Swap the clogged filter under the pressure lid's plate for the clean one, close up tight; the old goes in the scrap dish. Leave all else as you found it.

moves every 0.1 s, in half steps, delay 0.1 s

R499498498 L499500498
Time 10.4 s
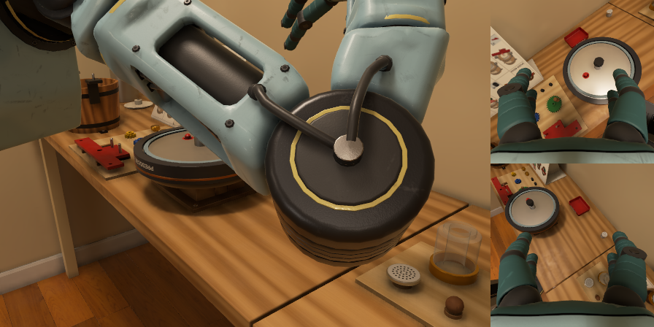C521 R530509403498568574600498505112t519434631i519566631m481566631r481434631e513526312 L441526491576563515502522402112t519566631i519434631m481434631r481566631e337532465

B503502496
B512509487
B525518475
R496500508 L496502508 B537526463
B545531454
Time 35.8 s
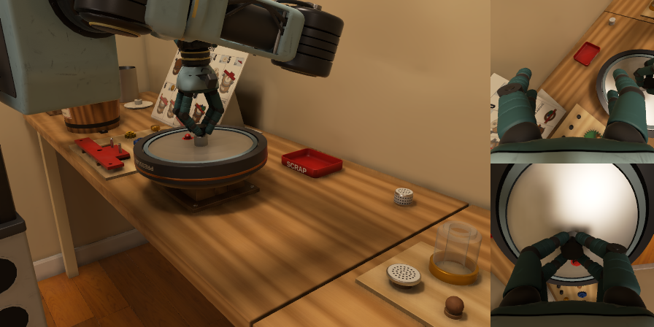C521 R474563475500600500415500447008t519488630i519512630m481514630r481485630e522514415 L478526525577563493473522406112t519566631i519434631m481434631r481566631e370531530

R501496496501360498500r500517493
R500496497501360498500
R500496497501360498500
R500496497500362500500
R500496497500362500500
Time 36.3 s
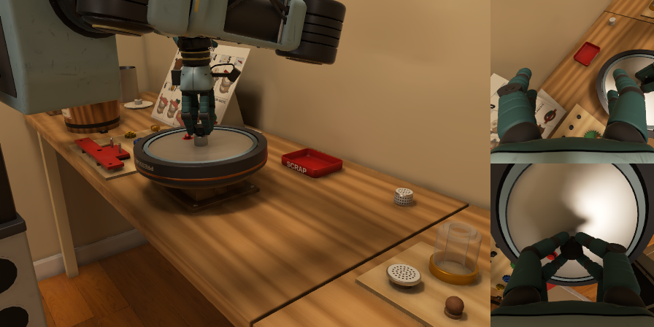C521 R474563475500600500499500400007t520489630i519512630m481514630r481485630e523510416 L478526525577563493473522406112t519566631i519434631m481434631r481566631e370531530

R498496496500362500500
R498496496501360498500
R499496494501360498500
R499496494500360500500
R499496494500360500500
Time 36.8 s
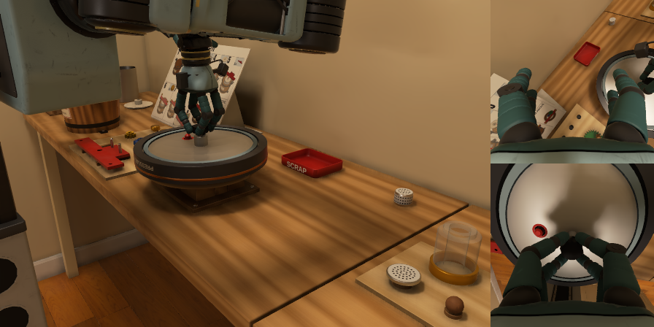C521 R474563475500600500583500444007t520489630i519512630m481513630r481486630e523506416 L478526525577563493473521406112t519566631i519434631m481434631r481566631e370531530

R499496494500362500500
R499496494500362500500
R499496494500362500500
R499496494500360500500
R499496494500360500500
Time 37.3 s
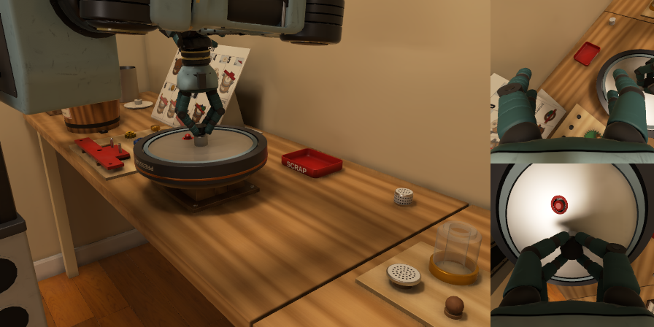C521 R474563475500600500592500539007t520489630i519512630m481513630r481486630e524504417 L478526525577563493473521406112t519566631i519434631m481434631r481566631e370531530

R499496494501360498500
R499496494501362498500
R501496496500362500500
R501496496500360500500
R501496496500360500500
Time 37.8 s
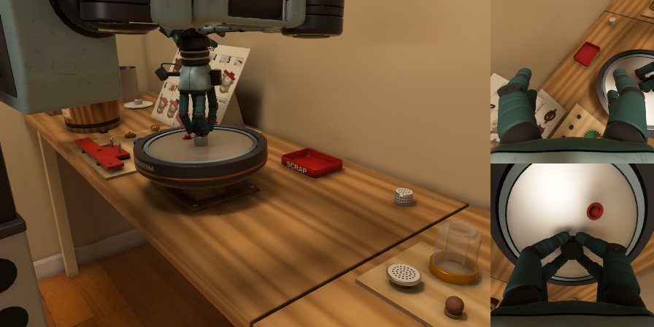C521 R474563475500600501518499598007t520489630i519512630m481514630r481486630e524501417 L478526525577563493473522406112t519566631i519434631m481434631r481566631e370531530

R501496496500384500500
R501498496500428500500
hold
hold
hold
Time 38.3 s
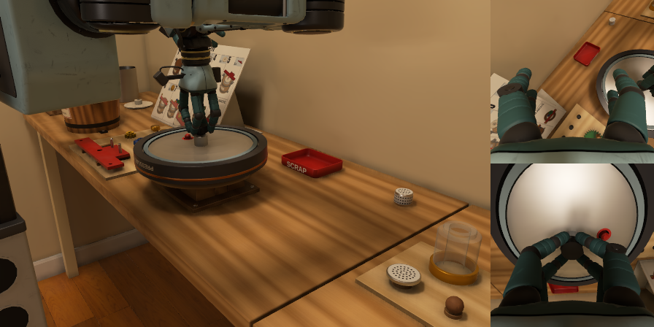C521 R474563475500600500449499586007t520489630i519512630m481514630r481486630e524500417 L478526525577563493473522406112t519566631i519434631m481434631r481566631e370531530

hold
R501496496501504498500r500516493
R501496496500510500500t499504497i500490495m500489495r500510495
R501496496500526500500t499495500i500502499m500500499r500500499
R501498496500548500500t499489501i500510501m500508501r500492501
R501498496500580500500t499489501i500511501m500508500r500491501
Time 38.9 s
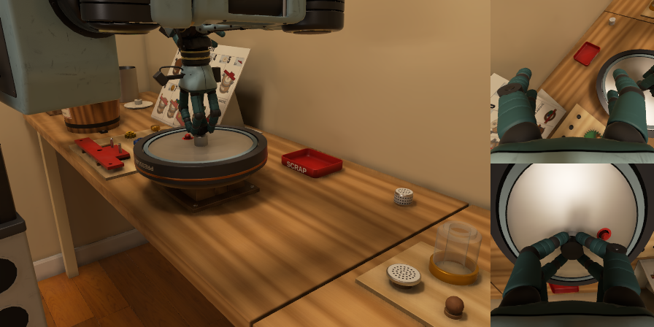C521 R474563475500600500452500588010t519487630i519513630m481515631r481485630e524500417 L478526525577563493473522406112t519566631i519434631m481434631r481566631e370531530

R501498496500610500500t500490501i500510501m500508500r500491501
R500498497500630500500t500497500m500504500r500496500
R500498497500638500500i500501500m500501500r500499500
R500500497500638500500
R500500497500638500500
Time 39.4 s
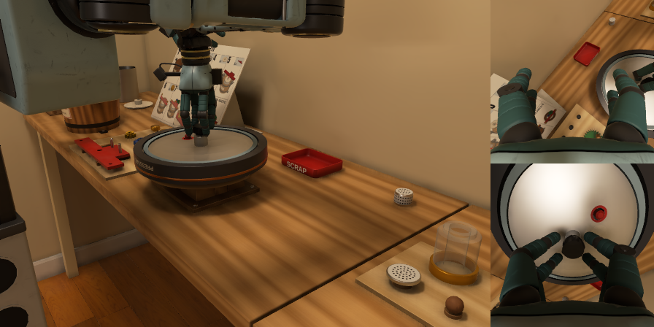C521 R474563475500600500525500597032t519476631i519524631m481524631r481476631e524501417 L478526525577563493473522406112t519566631i519434631m481434631r481566631e370531530

R500500497502640501500
R500498497502640501500
R500498497502640501500
R500500497500640500500
R500500497500640500500
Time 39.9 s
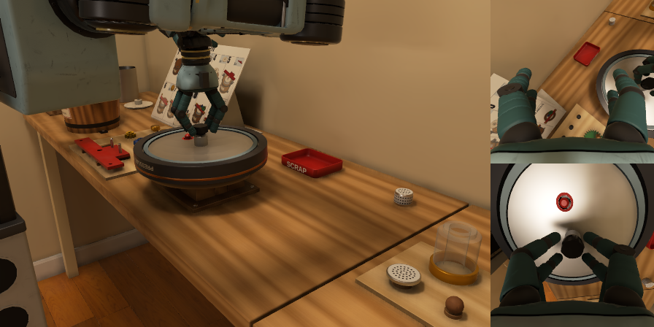C521 R474563475500600500595500532031t519476631i519524631m481523631r481477631e524504416 L478526525577563493473522406112t519566631i519434631m481434631r481566631e370531530

R500500497500640500500
R500498497500640500500
R500498497500640500500
R500500497500638500500
R498500499500638500500
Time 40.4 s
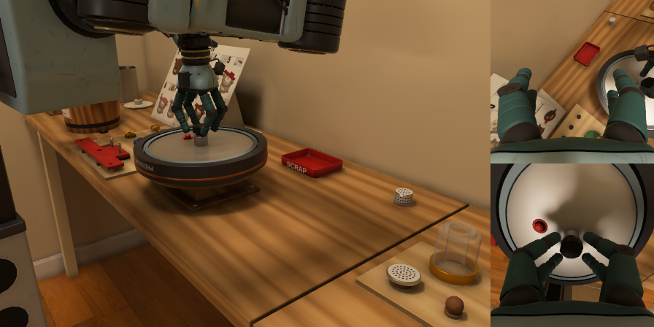C521 R474563475500600500578500437031t519476631i519524631m481523631r481477631e523507416 L478526525577563493473522406112t519566631i519434631m481434631r481566631e370531530

R500500497500640500500
R500498497500640500500
R500500497500640500500
R500498497500640500500e497510500
R500500497500640500500
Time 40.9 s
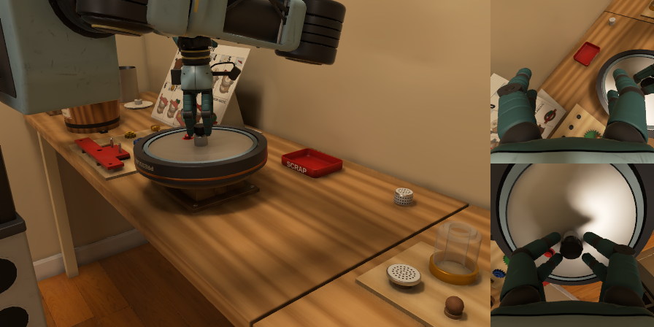C521 R474563475500600500490500401031t519476631i519524631m481523631r481477631e523511416 L478526525577563493473522406112t519566631i519434631m481434631r481566631e370531530

R500500497500640500500
R498500499500638500500
R500498497500638500500
R500498497500640500500
R500498497500640500500
